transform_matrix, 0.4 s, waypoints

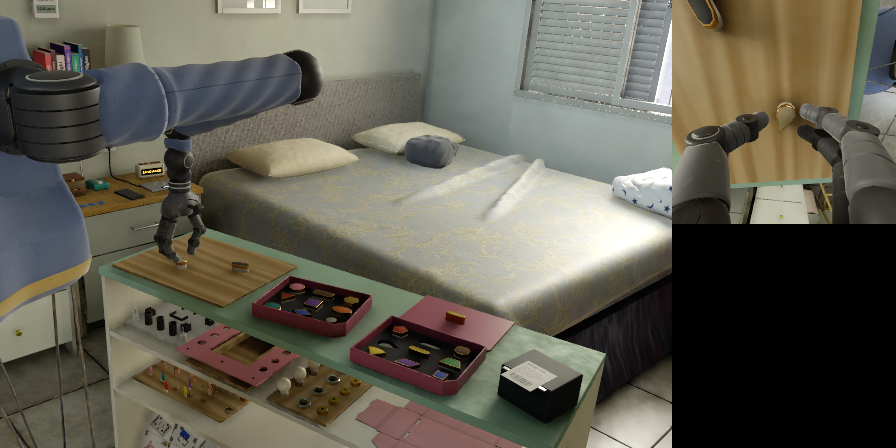R 654 88 57, -1 0 -100, -99 16 1, 39, tips 0 -31 176, 15 30 178, -15 30 178. Base. Camera -597 -1172 798, 80 49 -35, 53 -84 5
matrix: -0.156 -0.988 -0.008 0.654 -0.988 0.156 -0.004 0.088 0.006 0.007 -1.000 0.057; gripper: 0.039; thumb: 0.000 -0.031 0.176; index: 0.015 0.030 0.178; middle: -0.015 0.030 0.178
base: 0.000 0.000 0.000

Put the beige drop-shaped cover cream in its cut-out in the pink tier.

matrix: -0.156 -0.988 -0.007 0.652 -0.988 0.156 -0.004 0.088 0.005 0.007 -1.000 0.038; gripper: 0.024; thumb: 0.000 -0.023 0.176; index: 0.015 0.022 0.178; middle: -0.015 0.022 0.178
